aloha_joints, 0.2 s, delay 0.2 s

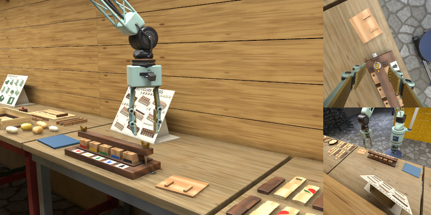R joints 15 40 93 0 47 106, 828 -216 1020, 0 -1 -100, -86 51 0, 72. Torso joints 146. Base. Camera -4 -1063 1306, 73 66 -17, 67 -74 -1
[0.262, 0.694, 1.624, -0.006, 0.820, 1.845, 0.41, 0.146, 0.000, 0.000, 0.000]

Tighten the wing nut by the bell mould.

[0.262, 0.637, 1.569, -0.005, 0.939, 1.844, 0.41, 0.145, 0.000, 0.000, 0.000]
